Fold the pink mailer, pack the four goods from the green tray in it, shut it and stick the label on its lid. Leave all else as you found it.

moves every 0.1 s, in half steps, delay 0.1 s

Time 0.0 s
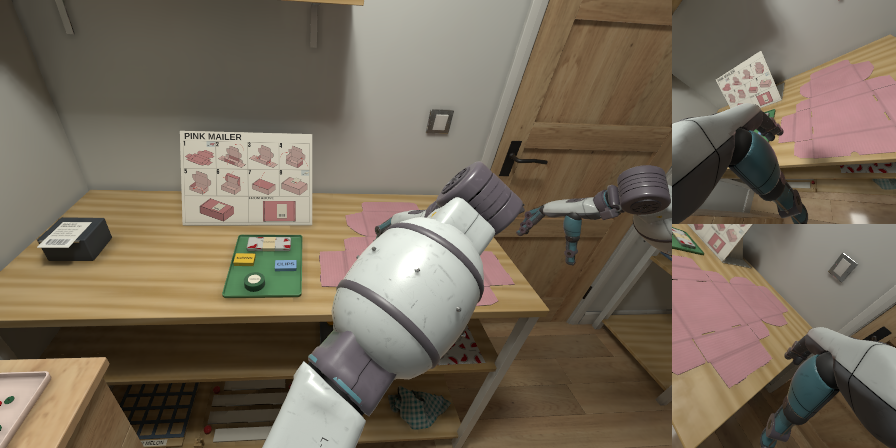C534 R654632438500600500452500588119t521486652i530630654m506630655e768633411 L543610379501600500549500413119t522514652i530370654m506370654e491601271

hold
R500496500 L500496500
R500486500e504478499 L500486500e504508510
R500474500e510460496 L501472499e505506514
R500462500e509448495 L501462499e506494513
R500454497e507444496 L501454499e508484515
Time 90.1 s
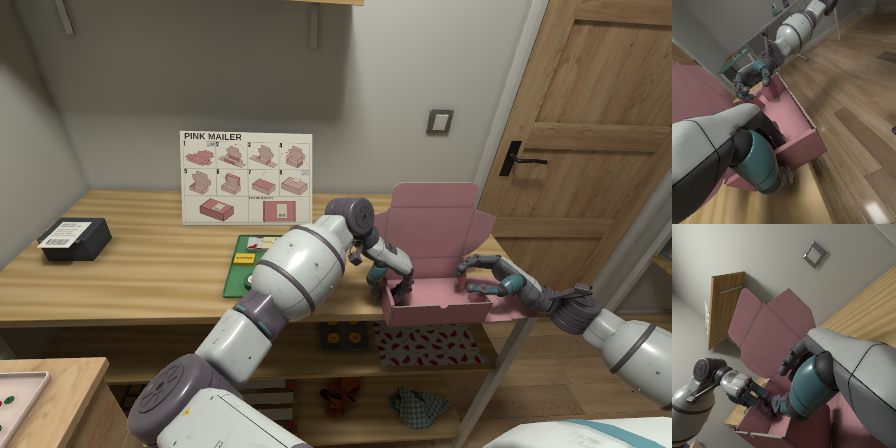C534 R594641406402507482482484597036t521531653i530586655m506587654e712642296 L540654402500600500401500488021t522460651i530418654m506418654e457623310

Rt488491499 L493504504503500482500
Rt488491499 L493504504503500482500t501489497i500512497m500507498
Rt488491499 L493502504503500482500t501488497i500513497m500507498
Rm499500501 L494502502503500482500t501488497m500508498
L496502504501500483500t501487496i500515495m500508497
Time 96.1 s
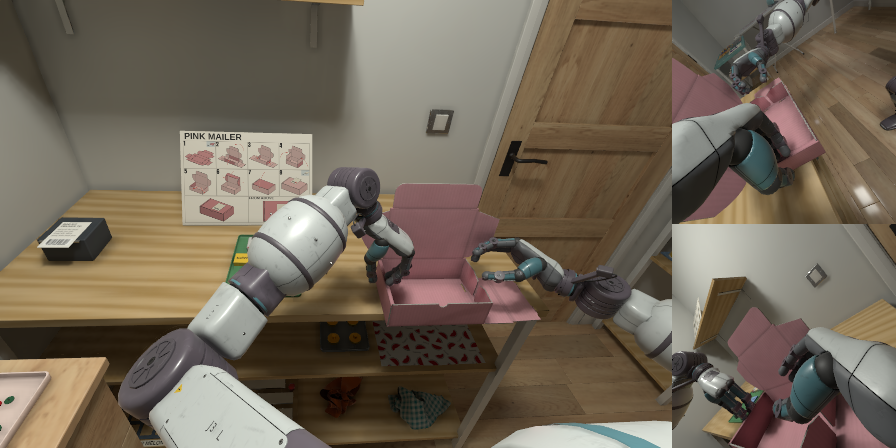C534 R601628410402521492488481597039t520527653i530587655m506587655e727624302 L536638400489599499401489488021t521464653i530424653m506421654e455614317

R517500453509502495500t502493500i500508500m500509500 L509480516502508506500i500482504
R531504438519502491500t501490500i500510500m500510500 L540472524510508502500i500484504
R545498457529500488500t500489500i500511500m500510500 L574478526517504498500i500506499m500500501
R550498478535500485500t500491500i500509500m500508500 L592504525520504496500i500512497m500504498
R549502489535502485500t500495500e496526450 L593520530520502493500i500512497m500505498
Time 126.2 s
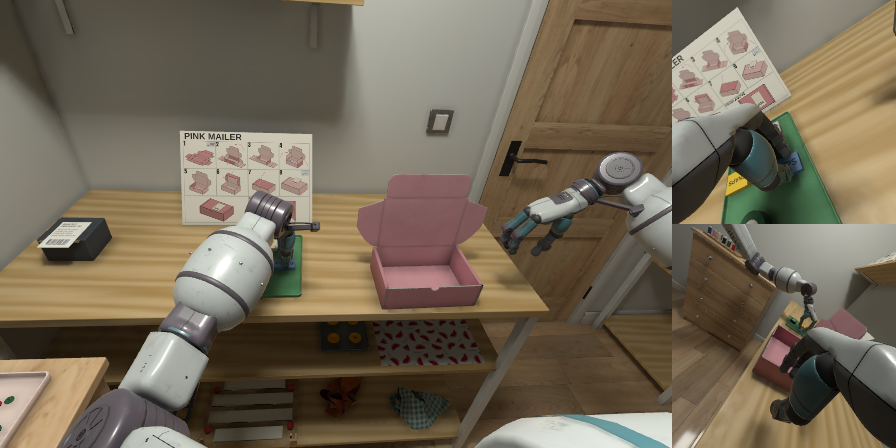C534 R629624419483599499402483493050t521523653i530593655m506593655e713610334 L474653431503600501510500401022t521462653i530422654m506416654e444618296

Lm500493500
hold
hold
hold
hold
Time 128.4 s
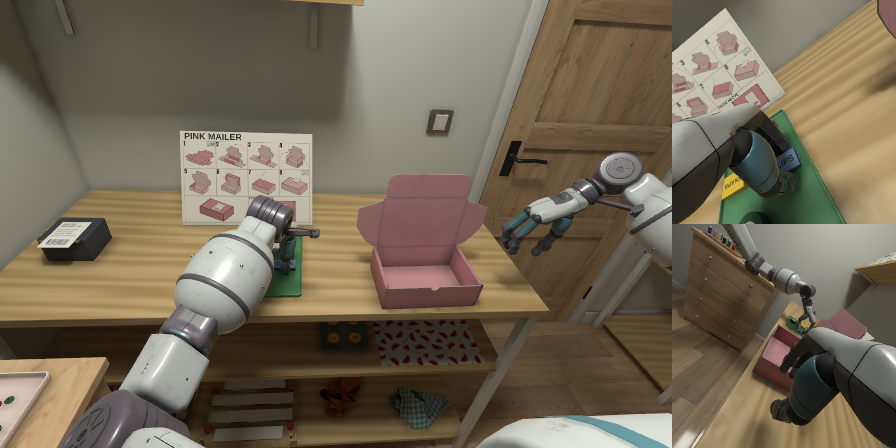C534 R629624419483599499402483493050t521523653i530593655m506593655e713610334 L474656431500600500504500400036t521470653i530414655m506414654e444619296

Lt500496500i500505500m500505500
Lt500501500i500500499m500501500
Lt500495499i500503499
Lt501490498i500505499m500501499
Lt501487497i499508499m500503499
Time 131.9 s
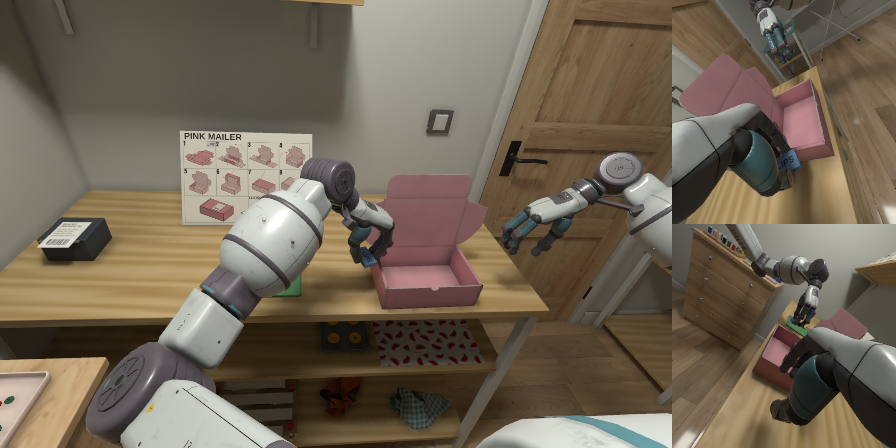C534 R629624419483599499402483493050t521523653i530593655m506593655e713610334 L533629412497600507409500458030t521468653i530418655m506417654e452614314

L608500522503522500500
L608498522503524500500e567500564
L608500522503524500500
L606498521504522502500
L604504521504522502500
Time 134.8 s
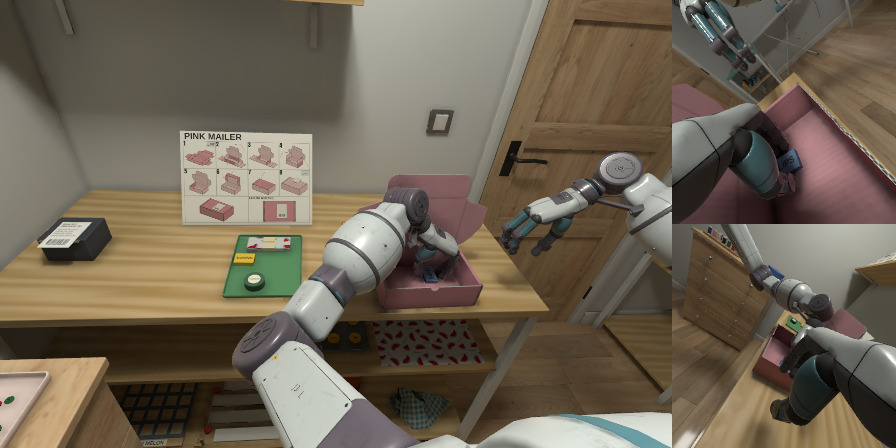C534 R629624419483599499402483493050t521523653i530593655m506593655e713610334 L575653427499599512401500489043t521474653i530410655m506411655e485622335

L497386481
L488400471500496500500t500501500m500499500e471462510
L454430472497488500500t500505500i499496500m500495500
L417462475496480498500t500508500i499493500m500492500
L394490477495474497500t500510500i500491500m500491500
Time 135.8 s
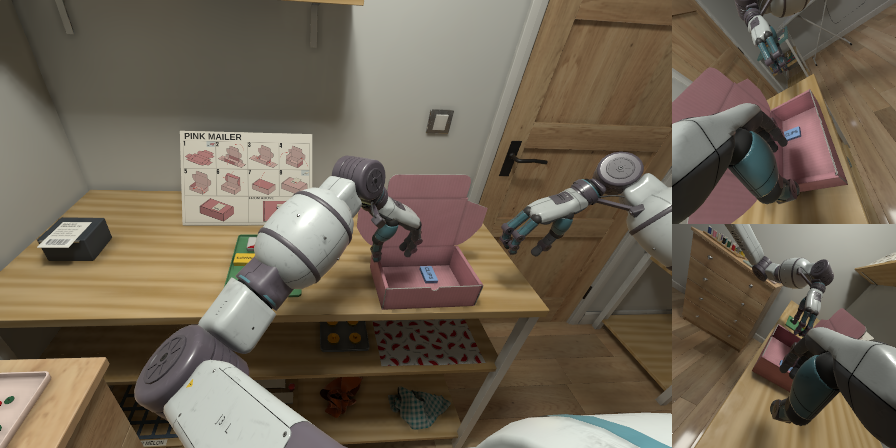C534 R629624419483598499402483493050t521523653i530593655m506593655e713609334 L537630413498600507410501456063t521484653i530400655m506400655e454615316

L389500483496472498500
L389502492497468500500
L396504512497466500500
L403504535496464498500
L410508555496462498500
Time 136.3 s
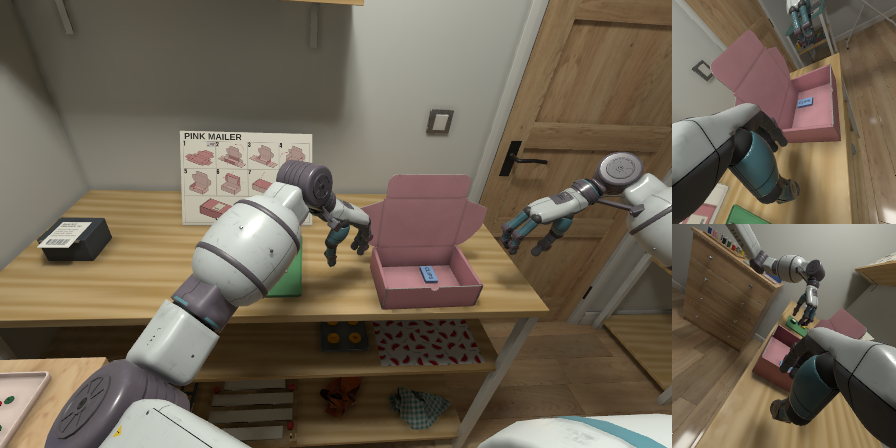C534 R629624419483599499402483493050t521523653i530593655m506593655e713609334 L509630414498600504427501432064t521484653i530400655m506400655e442611302

L414510566499462499500e494486505
L419510569500462500500
L416508569500462500500
L418508570500462500500
L418508570500460500500
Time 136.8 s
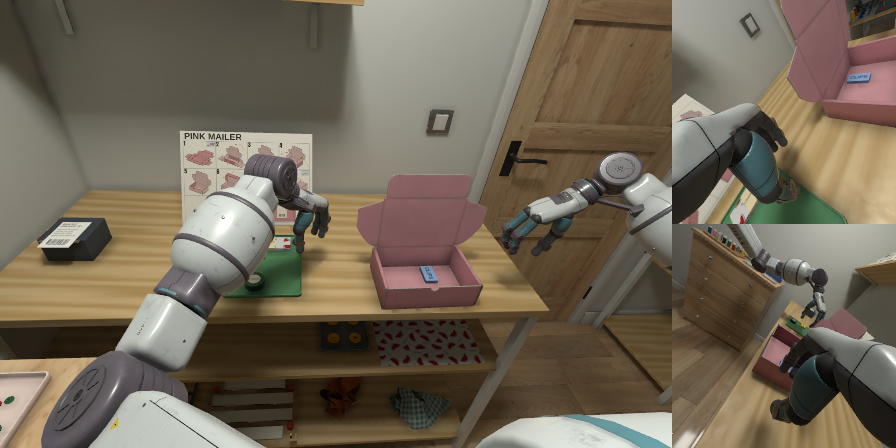C534 R629624419483599499402483493050t521523653i530593655m506593655e713610334 L486632431499600501455500411064t521484653i530400655m506400655e443608305

L419510569500460500500
L419510569500462500500
L427516565501462501500
L435524560501462501500
L446542551501462501500
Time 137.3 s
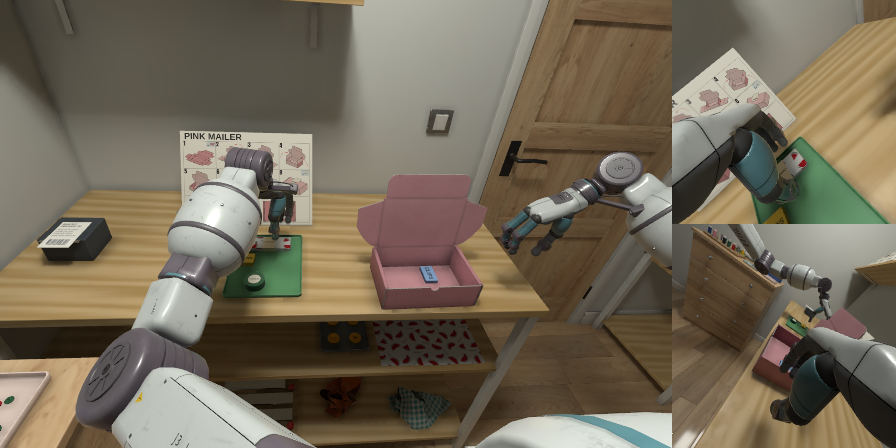C534 R629624419483599499402483493050t521523653i530593655m506593655e713610334 L465637448501600499489499401064t521484653i530400655m506400655e448607313

L458548543503464503500
L477536526503476503500
hold
hold
hold
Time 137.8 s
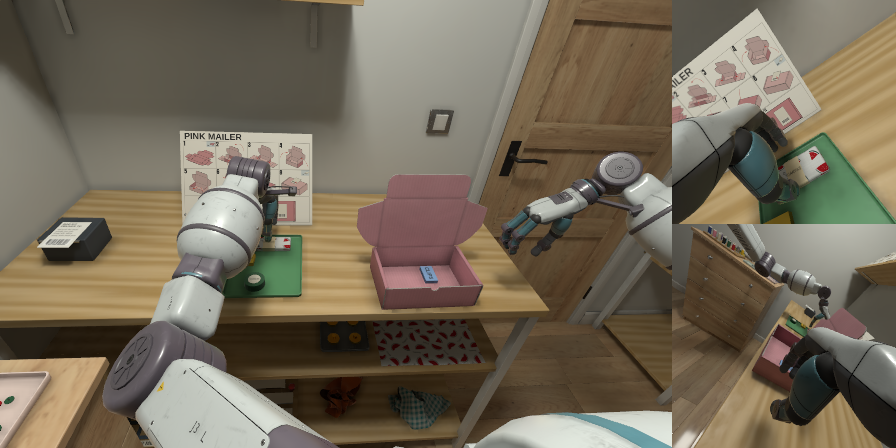C534 R629624419483599499402483493050t521523653i530593655m506593655e713610334 L459643453501600500507500400064t521484653i530400655m506400655e451609316

hold
hold
L499530499
L497554497
L499554496
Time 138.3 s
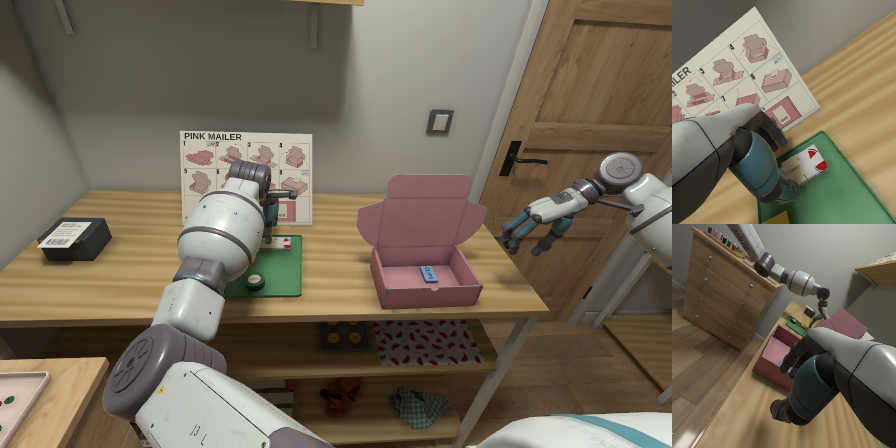C534 R629624419483599499402483493050t521523653i530593655m506593655e713610334 L459649453500600500507500400064t521484653i530400655m506400655e452611315

L499534499
L500518494
L501506489
L501502483
L501506480
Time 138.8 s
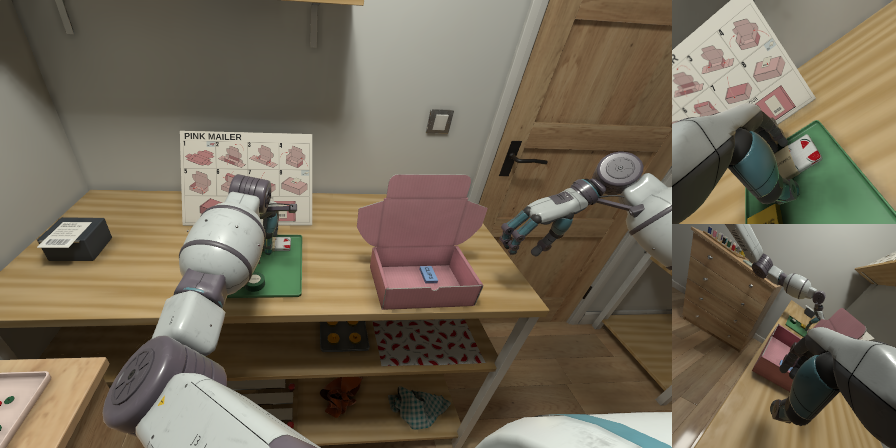C534 R629624419483599499402483493050t521523653i530593655m506593655e713610334 L459654451500600500507500400064t521484653i530400655m506400655e451614312

L501510486e489500488
L500510497
L501508501
hold
L500500500
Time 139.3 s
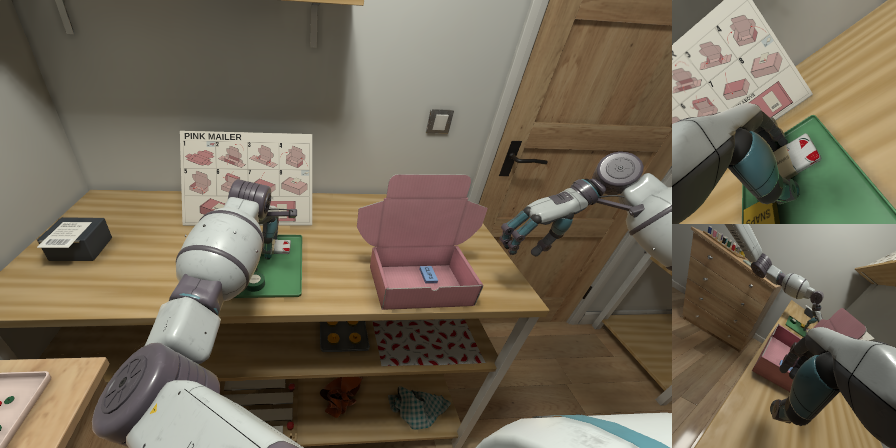C534 R629624419483599499402483493050t521523653i530593655m506593655e713610334 L459656449500600500507500400064t521484653i530400655m506400655e450614311

Lt500494500i500504500m500504500
Lt500493500i500505500m500505500
Lt500493500i500505500m500505500
Lt500496500i500506500m500505500
Lt500501500i500507500m500505500
Lt500498499i500503499m500501499
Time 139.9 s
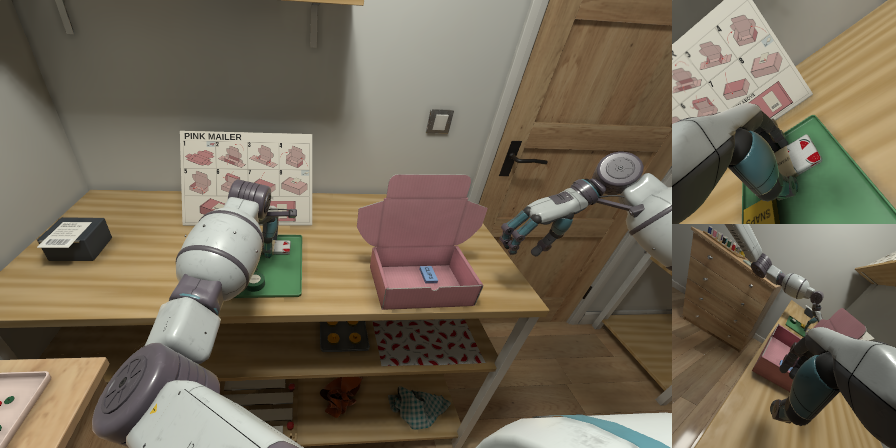C534 R629624419483599499402483493050t521523653i530593655m506593655e713610334 L459656449500600500507500400052t521478654i530406655m506406655e450614311

Lt501492499i500504499m500501499
Lt501485498i500505499m500501499
hold
Li499508498m500504499
L500488500
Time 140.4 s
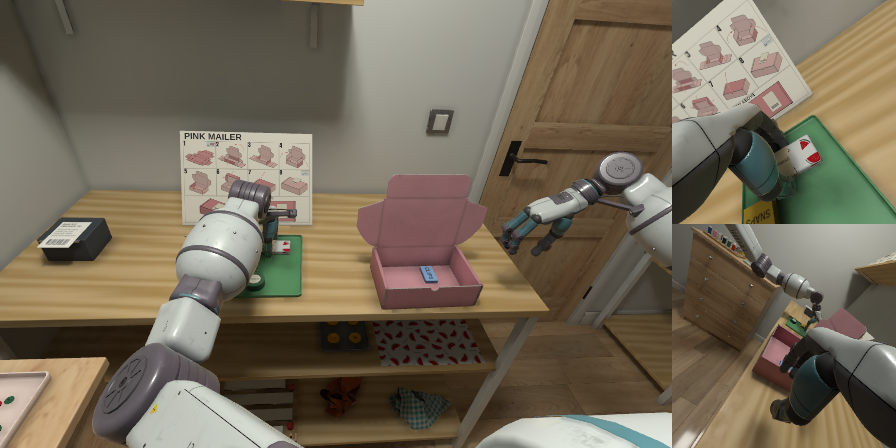C534 R629624419483599499402483493050t521523653i530593655m506593655e713610334 L459656449500600500507500400050t521477653i530406655m506406654e450614311

L500468500
L500454500i500508499
L500452500
L500466500
L500484500
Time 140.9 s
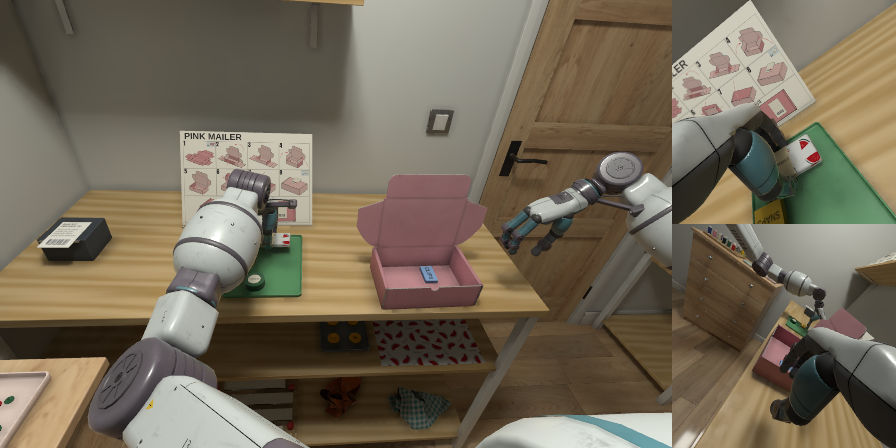C534 R629624419483599499402483493050t521523653i530593655m506593655e713610334 L459647449500600500507500400050t521477653i530407654m506406654e449611312

hold
hold
hold
L510466496500516500500
L523438493500532500500
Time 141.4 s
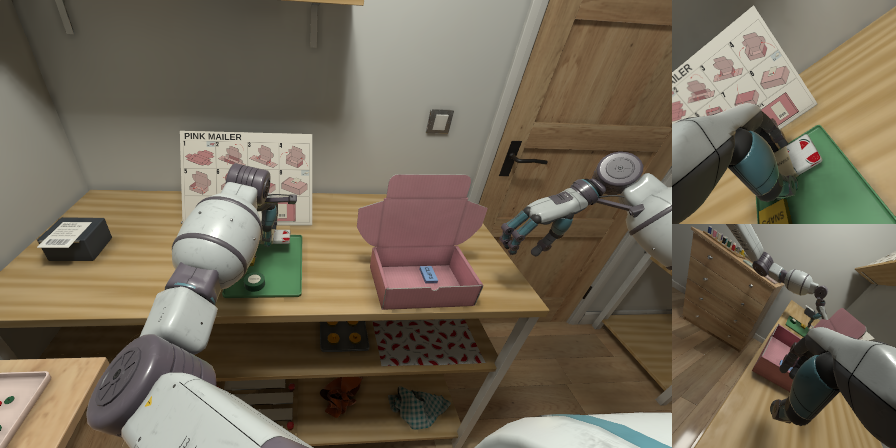C534 R629624419483599499402483493050t521523653i530593655m506593655e713610334 L460644449500600500502500400050t521477653i530407654m506406654e448610312

L543440476500538500500
L562468456499540501500
L573484444501540501500
L576488438501540501500
L579492435500540500500e482500473
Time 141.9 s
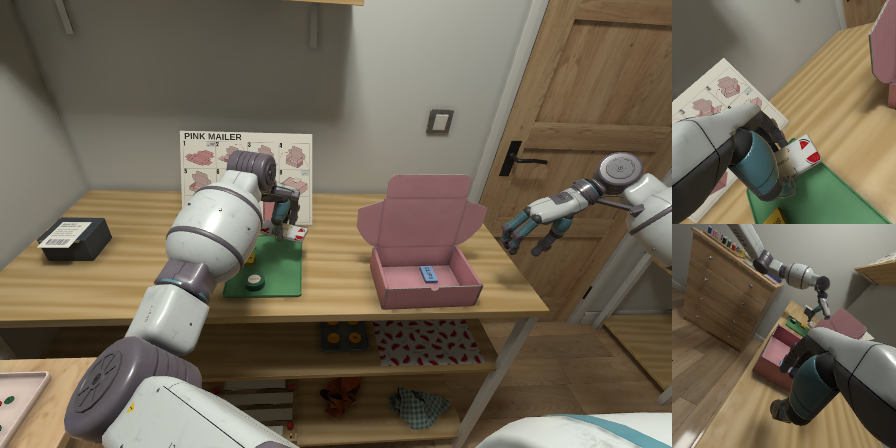C534 R629624419483599499402483493050t521523653i530593655m506593655e713610334 L476634438498600502467501406050t521477653i530407654m506406654e444609307

L580490437499540501500
L580490437499540501500
L582492436500540500500
L579492435500540500500
L580490437499540501500
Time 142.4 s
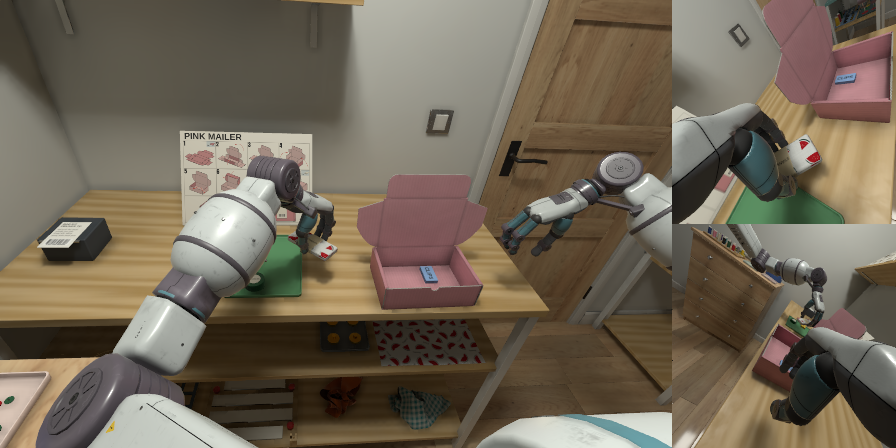C534 R629624419483599499402483493050t521523653i530593655m506593655e713610334 L497632422497600504435501424050t521477653i530407654m506406654e441609302

L583490440497540500500
L587492447500540500500
L594494462500540500500
L603496481501540501500
L612498503501538501500
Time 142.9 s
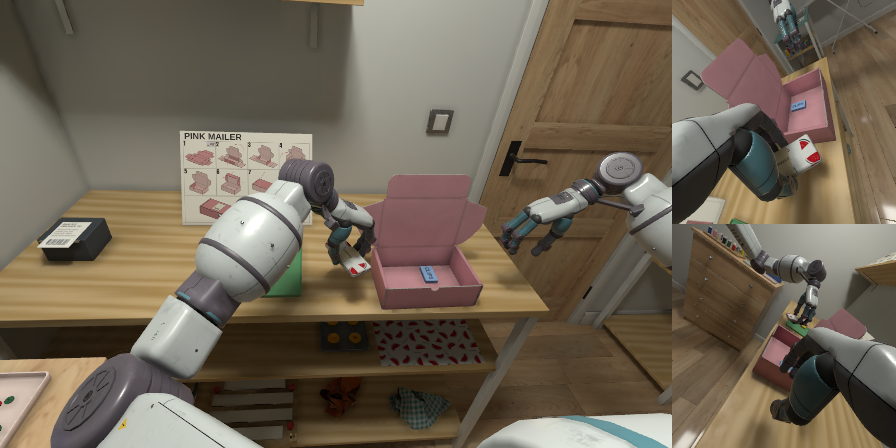C534 R629624419483599499402483493050t521523653i530593655m506593655e713610334 L521630411497600506412500452050t521477653i530407654m506406654e446612307

L614498517503536500500
L613498523504536502500
L612502524504534502500
L602512522506532500500
L587528519506526500500
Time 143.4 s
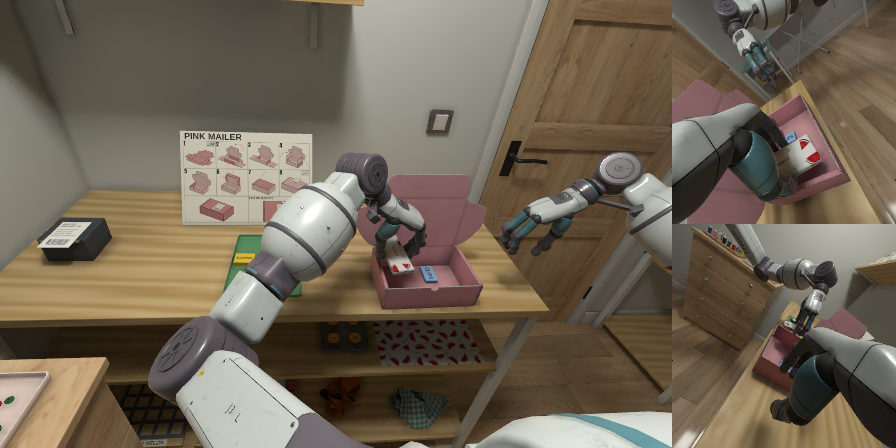C534 R629624419483599499402483493050t521523653i530593655m506593655e713609334 L551630417498599511402500482050t521477653i530407654m506406654e465615326

L552556510503516500500
L518578503
L499582499
L496572498e497524479
L499560501
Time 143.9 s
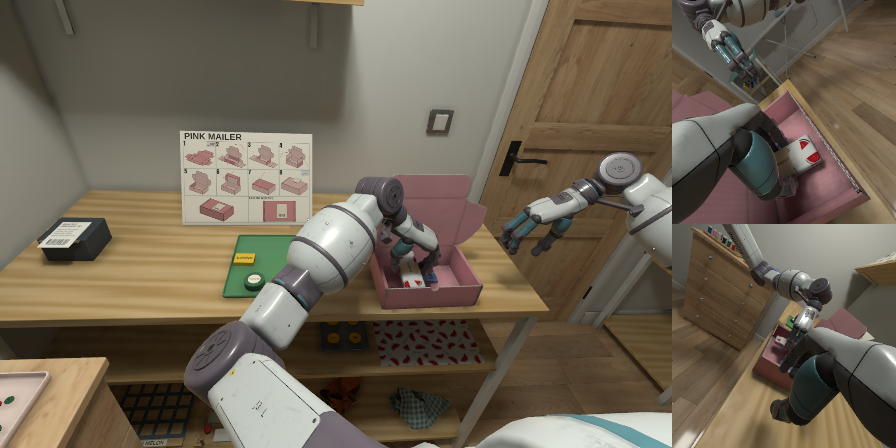C534 R629624419483599499402483493050t521523653i530593655m506593655e713610334 L557648418499599512401500489050t521477653i530407654m506406654e470622325

L500552500t500491499i500506500m500503500
L500530500t500497500i500502500m500501500
Lt500501500i500500499m500499500
Li500499500
Lt500501500i500499500m500499500
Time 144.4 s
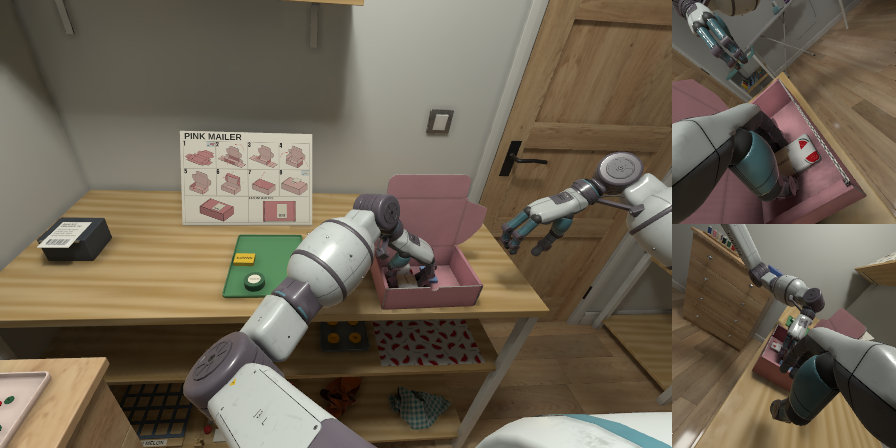C534 R629624419483599499402483493050t521523653i530593655m506593655e713610334 L557656418499599512401500489053t521479653i530405654m506405654e470624323

Li500499500m500499500
Lt500503500i500497500m500497500
Lt500505500i500496500m500496500
hold
hold
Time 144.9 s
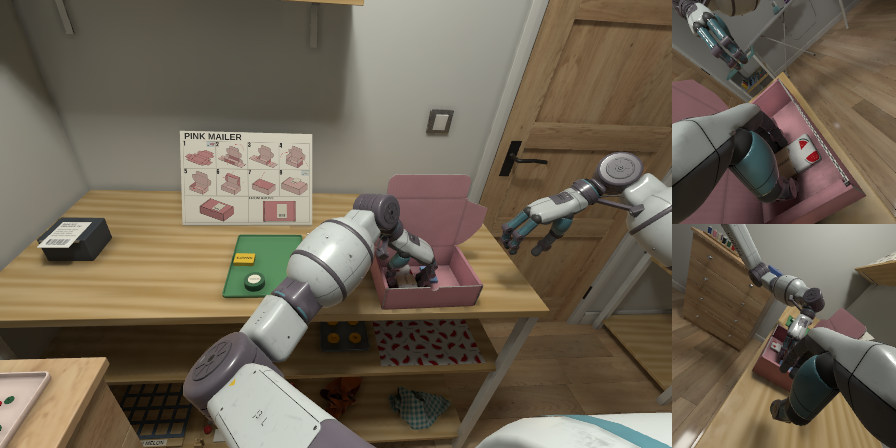C534 R629624419483599499402483493050t521523653i530593655m506593655e713610334 L557655418499599512401500489061t521483653i530401655m506401654e470624323

hold
hold
L500456500
L499410499
L494386500
L486400496499496501500t500497500i500502500m500502500
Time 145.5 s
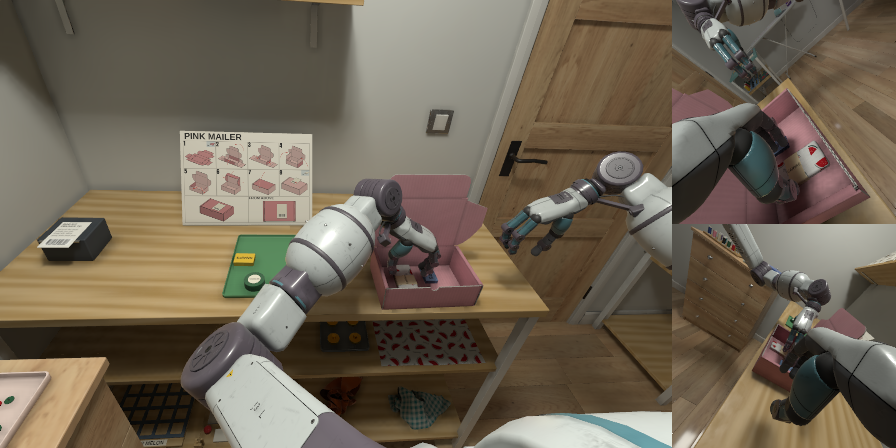C534 R629624419483599499402483493050t521523653i530593655m506593655e713610334 L557640418499599512401500489063t521484653i530401655m506401654e469619327

L454428490497484500500t500498500i500501500m500501500
L419462484496472498500t501494500i500503500m500501500
L399488480495464497500t500499500i500501500m500501500
L395496478495462497500t500499500i500501500
L395500478495462497500t500495500i500504500m500503500e428486430
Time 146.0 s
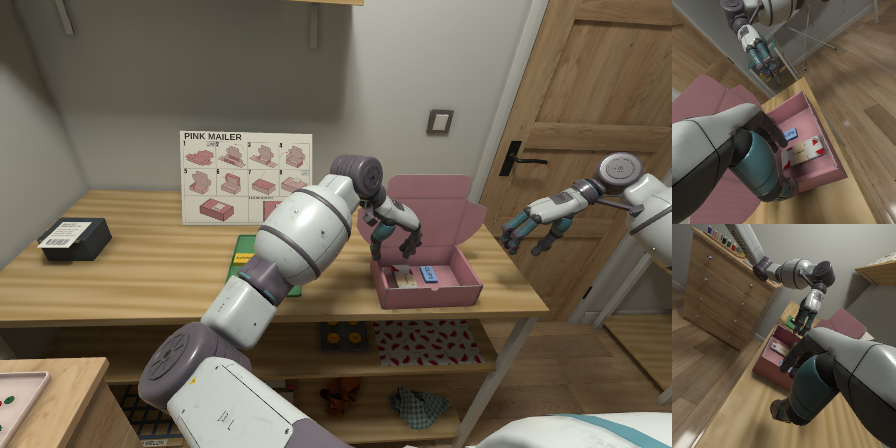C534 R629624419483599499402483493050t521523653i530593655m506593655e713610334 L537630413498600509406501465057t521480653i530403655m506402654e455614317

L398500481496462498500t500499500i500502500
L396500488496464498500t500496500i500503500
L395502499496464498500t500502500i500499500
L394504513496464498500
L396506528497462500500t500502500i500499500
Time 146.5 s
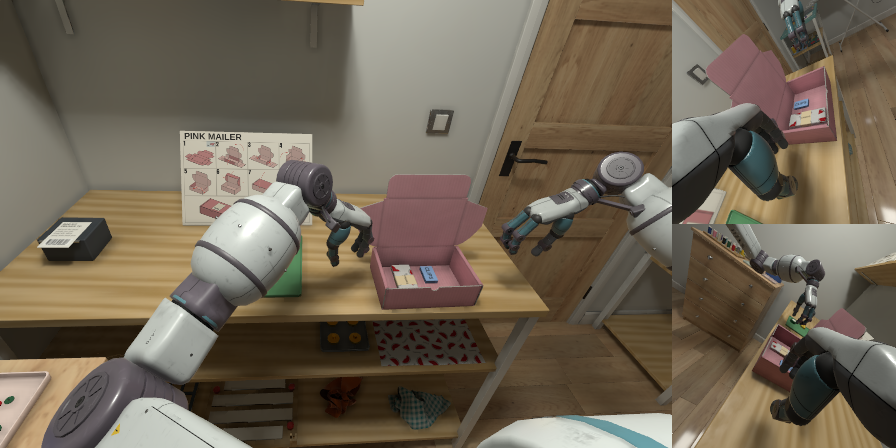C534 R629624419483599499402483493050t521523653i530593655m506593655e713610334 L509630411498600504424501435053t521479653i530405655m506405654e440610300

L399508536499464499500
L400510541499464499500
L400510541499464499500
L398508539500464500500
L397508540500464500500
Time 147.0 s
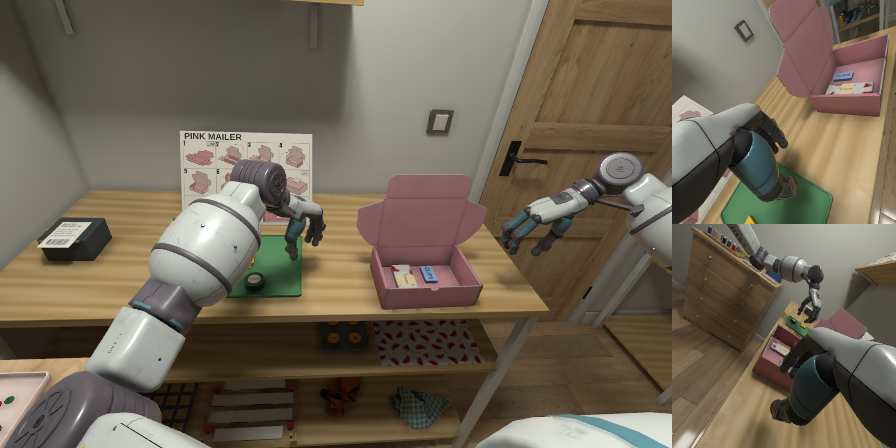C534 R629624419483599499402483493050t521523653i530593655m506593655e713610334 L482632421499600501450501414054t521479653i530405655m506405654e436607295

L397510540500464500500
L398510542500464500500
L403510541500464500500
L410516537500464500500
L420526533500464500500e502496506
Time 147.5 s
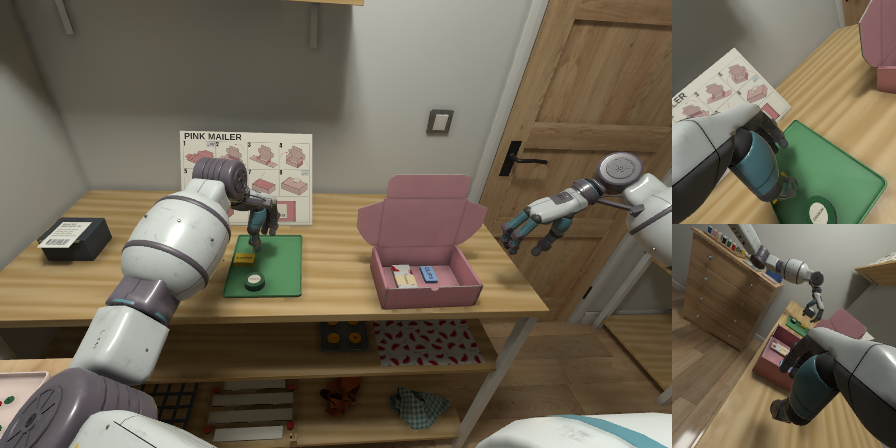C534 R629624419483599499402483493050t521523653i530593655m506593655e713610334 L455635431501600500481500402054t521479653i530405655m506405654e436606297

L436540524501462501500
L455548516501464501500
L480538507500478503500
hold
L501500501
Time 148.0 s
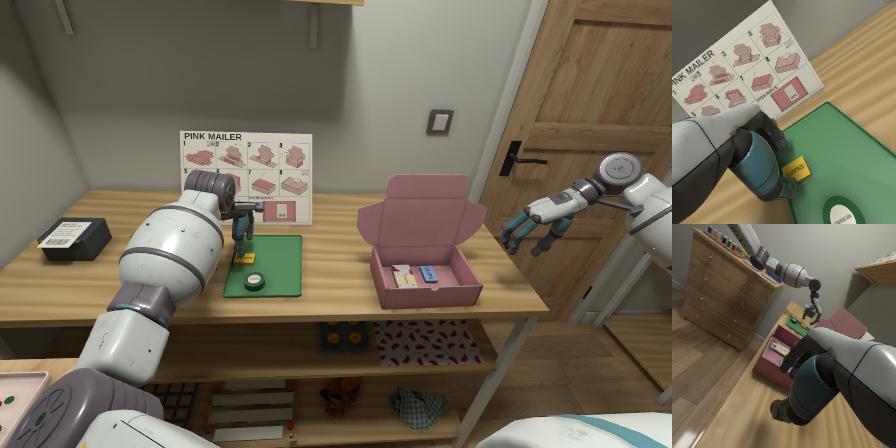C534 R629624419483599499402483493050t521523653i530593655m506593655e713610334 L444643434501600500505500400054t521479653i530405655m506405654e437607297

hold
L500506500
L503532500500498500500
L501560499500496500500
L501564499
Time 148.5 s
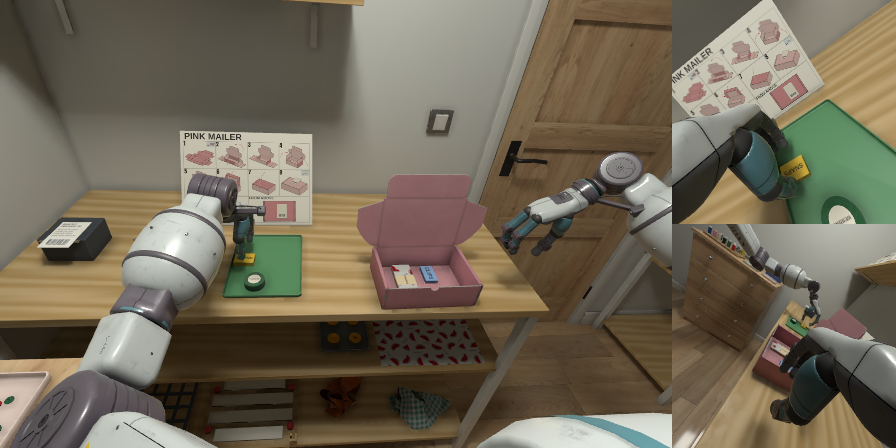C534 R629624419483599499402483493050t521523653i530593655m506593655e713610334 L445650434500600500506500400054t521479653i530405655m506405654e438610296

L499544501
L500522500
hold
hold
L500500500t500498500i500502500m500502500
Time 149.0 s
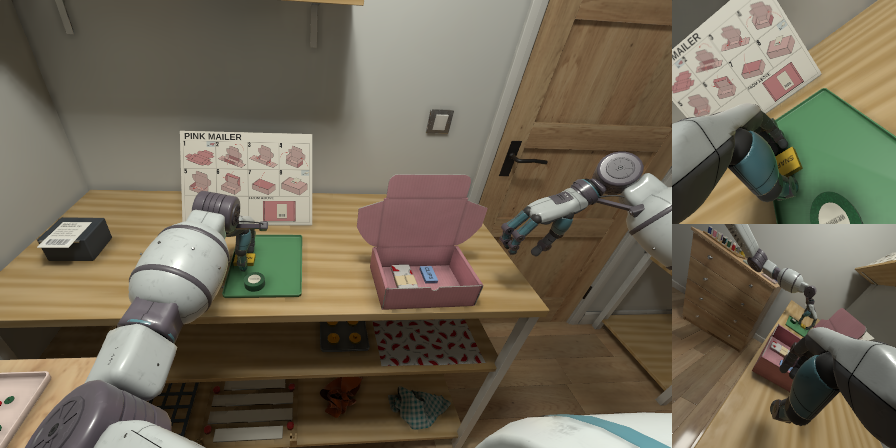C534 R629624419483599499402483493050t521523653i530593655m506593655e713610334 L445656434500600500506500400054t521479653i530405655m506405654e439612296

Lt500495500i500505500m500505500
Lt500495500m500505500
Lt500495500i500505500m500505500
Lt500496500i500505500m500505500
Lt500496500i500505500m500505500
Lt500495500i500505500m500505500
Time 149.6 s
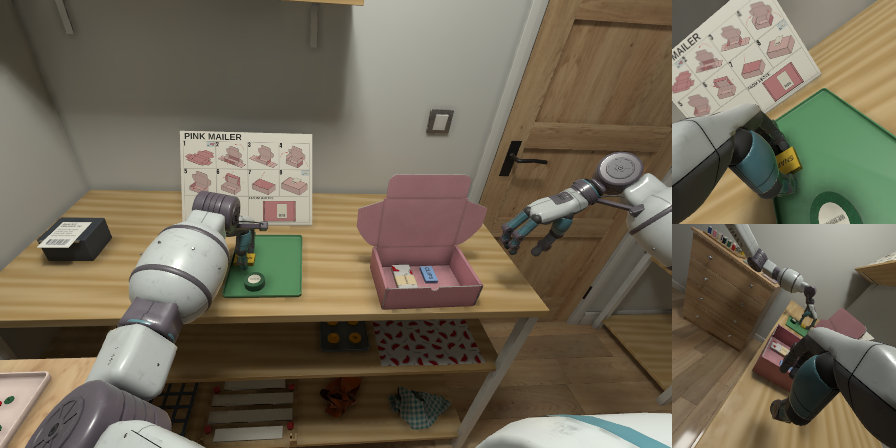C534 R629624419483599499402483493050t521523653i530593655m506593655e713610334 L445656434500600500506500400040t521473653i530413655m506413654e439612296

Lt500499500i500505500m500505500
Lt500497500i500501500m500501500
Lt500492498i500503499m500501499
Lt501487497i500505498m500502498
Lt501487497i500507498
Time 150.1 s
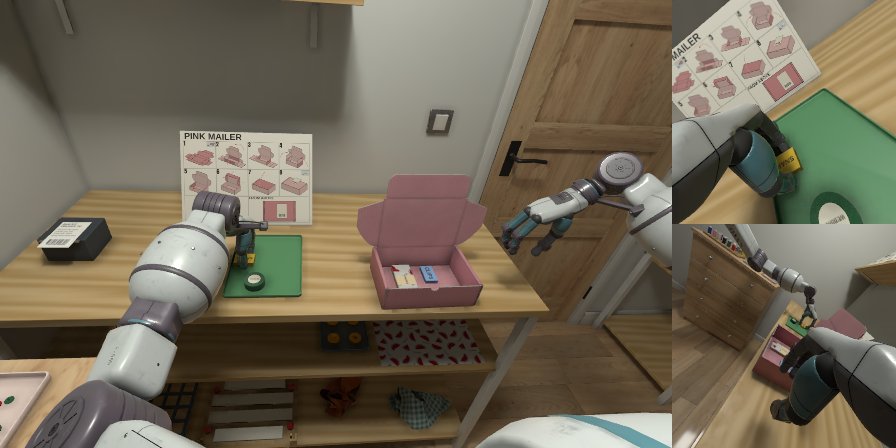C534 R629624419483599499402483493050t521523653i530593655m506593655e713610334 L445656434500600500506500400036t522471653i530415655m506414654e439612296

Li500508498m500505499
hold
L500496500
L500480500
L500460500
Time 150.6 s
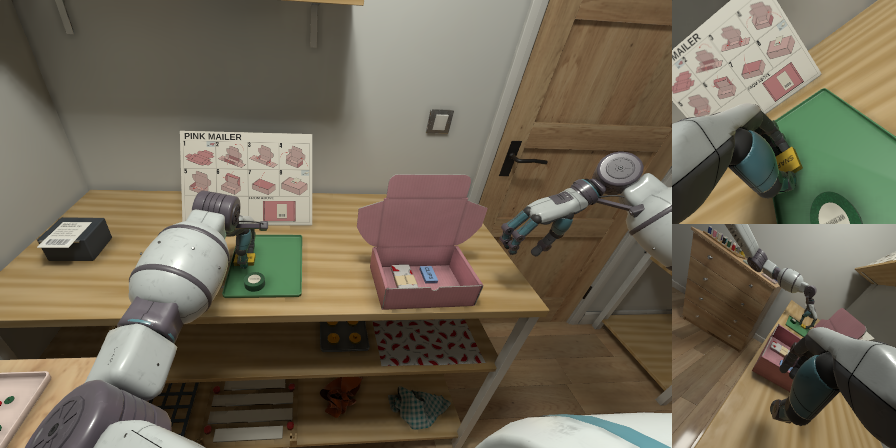C534 R629624419483599499402483493050t521523653i530593655m506593655e713610334 L445654434500600500506500400035t522470653i530415654m506415655e439612296

L500452500
L500458500
L500476500
hold
L500500500
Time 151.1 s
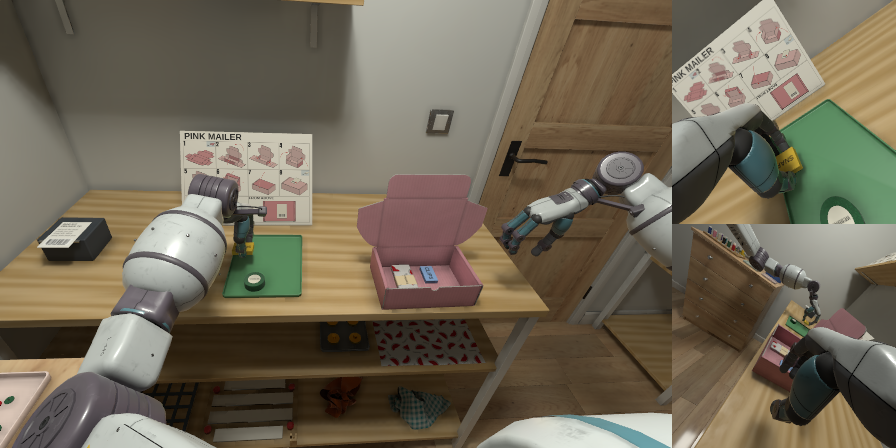C534 R629624419483599499402483493050t521523653i530593655m506593655e713610334 L445646434500600500506500400035t522470653i530415654m506415655e438609296

hold
L503494500500502500500
L511470498500516500500
L524444494500530500500
L549444483501538501500
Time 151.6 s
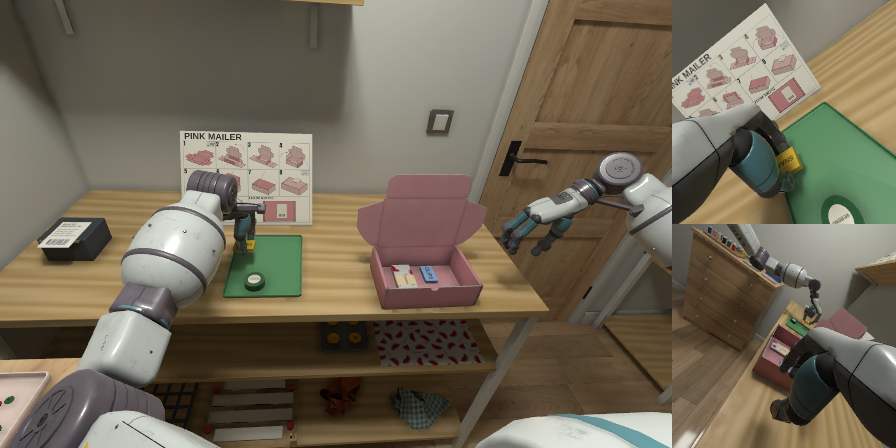C534 R629624419483599499402483493050t521523653i530593655m506593655e713610334 L447640434500600500495500400035t522470653i530415654m506415655e437607297

L572464473501538501500
L589482464500538500500
L596488461500538500500e495498491
L599490461500540500500
L600492459500540500500
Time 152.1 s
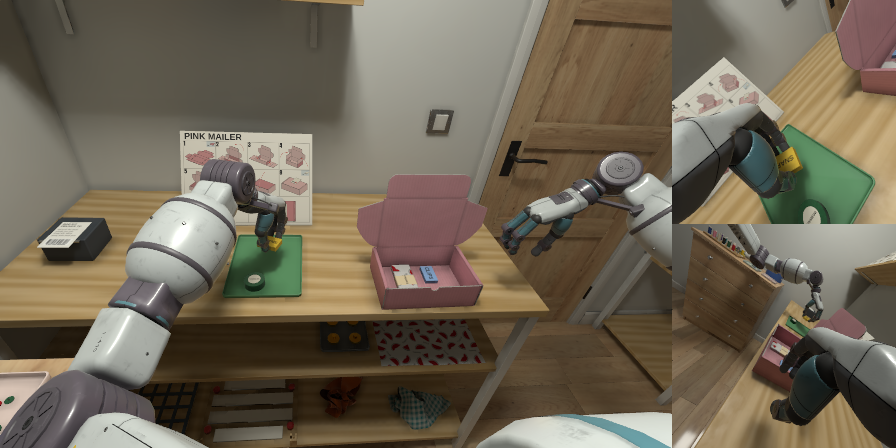C534 R629624419483599499402483493050t521523653i530593655m506593655e713609334 L470633425498600502461501408035t522470653i530415654m506415655e436606295

L602492461500538500500
L602492461500538500500
L600490459500538500500
L600492459499538501500
L602490461499540501500
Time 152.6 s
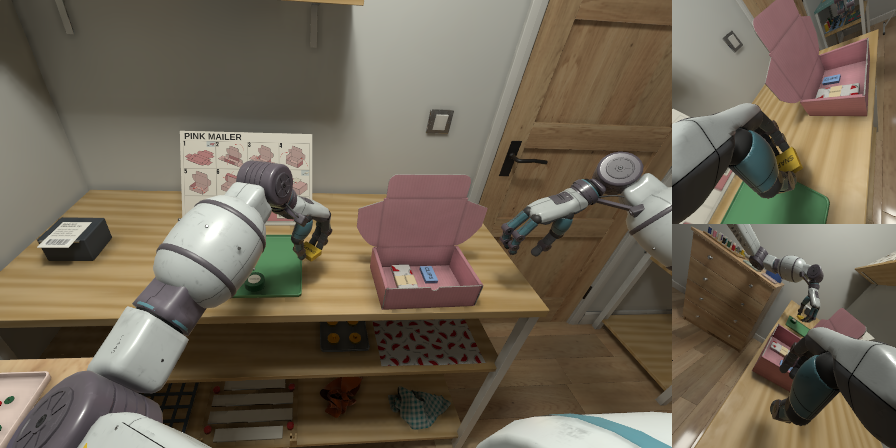C534 R629624419483599499402483493050t521523653i530593655m506593655e713609334 L497631415497600504432501427035t522470653i530415654m506415655e438608297

L604492464500538500500
L605492471500536500500
L610494480499534499500
L611496493499530499500
L612500500497526500500
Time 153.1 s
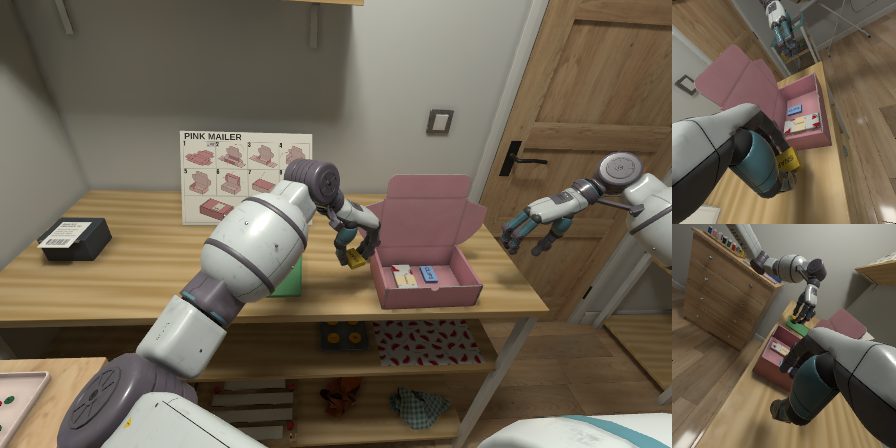C534 R629624419483599499402483493050t521523653i530593655m506593655e713609334 L525629409498600505412500453035t522470653i530415654m506415655e447613308

L612498503497524500500
L613498504499522499500e560508562
L610500504499522499500
L610498504500524500500
L613500504500524500500
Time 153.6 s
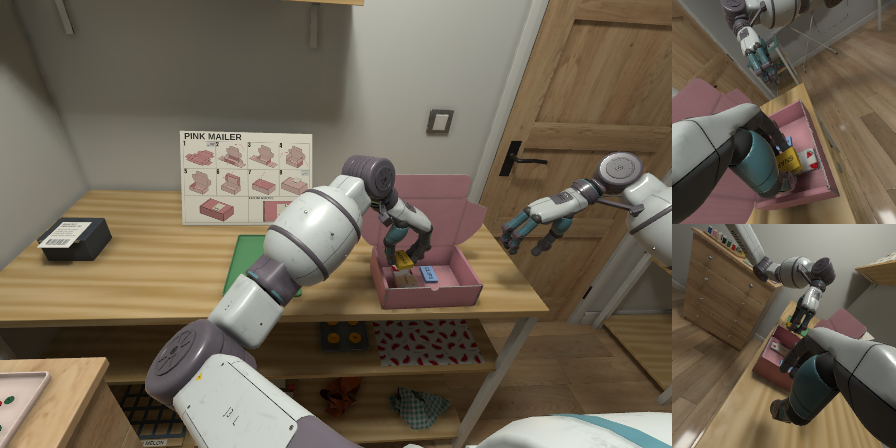C534 R629624419483599499402483493050t521523653i530593655m506593655e713609334 L555629410499600504404500473035t522470653i530415654m506415655e464615325

L609502505499522499500
L597516505499520499500
L579534502501516499500
L547560501501510499500
L514576501
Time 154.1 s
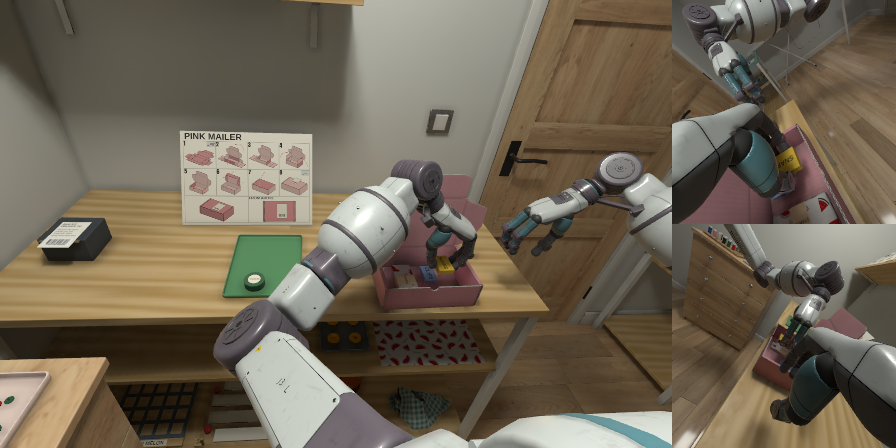C534 R629624419483599499402483493050t521523653i530593655m506593655e713609334 L578636412500600503401500489035t522470653i530415654m506415655e480619334

L497580500
L497570500
L500560500
L500548500t500492499i500506499
L500528500t500497500i500502500m500501500
